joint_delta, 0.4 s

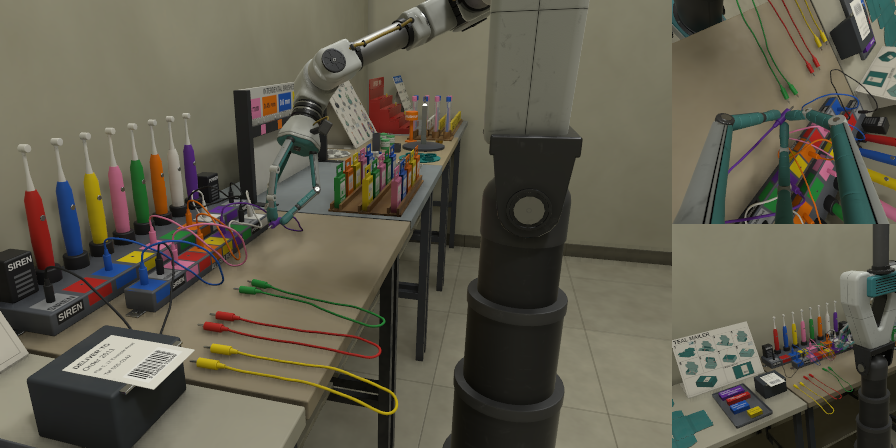R joints 77 79 -103 127 100 -41 12, 419 -208 104, 8 61 -79, 91 28 31, 10, tips 0 -12 199, 8 4 198, -10 6 199. Torso joints 436. Base. Camera 45 644 391, 28 -91 -31, -96 -29 -1

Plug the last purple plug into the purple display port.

R468546485563272591807490t500505499i499499499m503494498 B500500500
